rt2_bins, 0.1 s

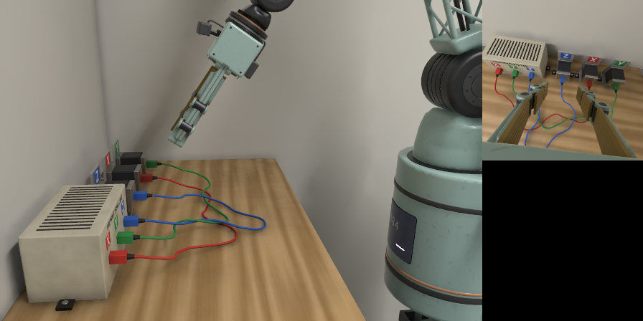R 640 -25 202, 56 0 -83, -1 -100 0, 73. Base. Camera 598 881 413, -9 -95 -30, -100 9 0

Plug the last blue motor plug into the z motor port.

0 128 128 128 128 128 128 149 128 128 128
